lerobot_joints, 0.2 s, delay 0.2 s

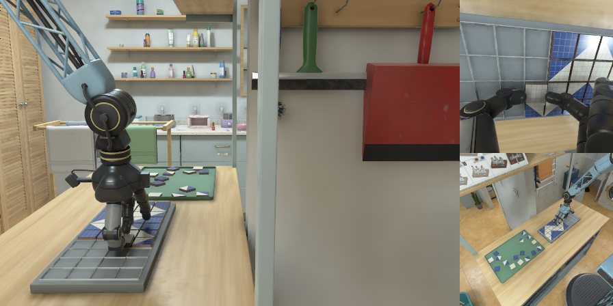R joints 26 58 23 97 -22 32 -91, 732 -78 34, -2 14 -99, -12 98 14, 32, tips 0 -29 158, 30 114 166, 0 26 161, -30 106 170. Torso joints 665. Camera 1041 -839 364, -10 98 -18, 99 10 0
{"j1.pos": 26.2, "j2.pos": 57.7, "j3.pos": 22.5, "j4.pos": 97.2, "j5.pos": -21.8, "j6.pos": 32.1, "j7.pos": -91.1, "grip.pos": 21, "thumb_x.pos": 0.0, "thumb_y.pos": -29.3, "thumb_z.pos": 158.0, "index_x.pos": 30.3, "index_y.pos": 114.0, "index_z.pos": 166.0, "middle_x.pos": 0.0, "middle_y.pos": 25.7, "middle_z.pos": 160.7, "ring_x.pos": -30.3, "ring_y.pos": 105.9, "ring_z.pos": 170.4, "t1.pos": 665.3}

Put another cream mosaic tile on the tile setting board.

{"j1.pos": 26.2, "j2.pos": 58.1, "j3.pos": 22.5, "j4.pos": 97.0, "j5.pos": -21.8, "j6.pos": 31.8, "j7.pos": -91.1, "grip.pos": 11, "thumb_x.pos": 0.0, "thumb_y.pos": -26.5, "thumb_z.pos": 156.8, "index_x.pos": 30.3, "index_y.pos": 114.8, "index_z.pos": 165.6, "middle_x.pos": 0.0, "middle_y.pos": 22.6, "middle_z.pos": 159.7, "ring_x.pos": -30.3, "ring_y.pos": 108.5, "ring_z.pos": 169.2, "t1.pos": 665.3}
